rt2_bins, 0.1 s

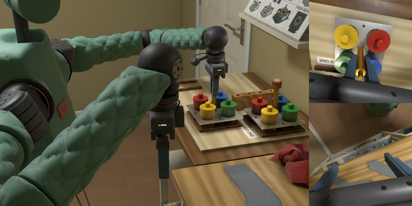R 447 -425 1124, 0 0 -100, 0 100 0, 110. L 659 257 973, -1 0 -100, -13 99 0, 17. Base. Camera 437 -1180 1603, 0 91 -42, 100 -1 -4

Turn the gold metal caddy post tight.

0 128 128 128 128 128 128 0 128 128 128 128 128 87 228 128 128 128
